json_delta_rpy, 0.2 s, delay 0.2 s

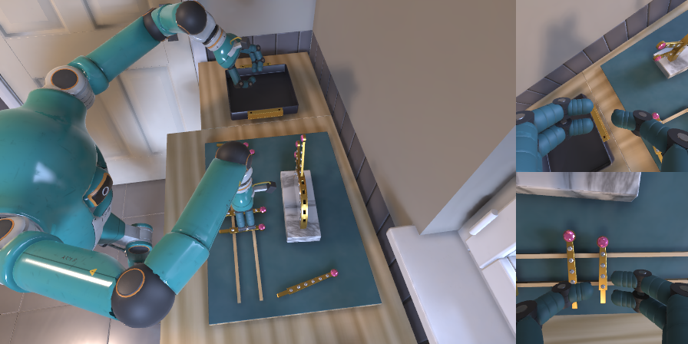R 531 -118 92, 5 -3 -100, 6 -100 3, 18, tips 0 -18 129, 12 17 131, -12 17 130. L 598 227 261, 64 -1 -77, -44 -82 -36, 18, tips 0 18 130, 12 -17 131, -12 -17 131. Base. Camera 538 -531 853, 4 59 -81, 100 -10 -2

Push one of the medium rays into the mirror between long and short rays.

{"right": {"position": {"x": 0.0, "y": -0.1, "z": -0.5}, "rotation": {"roll": 0.1, "pitch": 0.2, "yaw": -0.1}}}
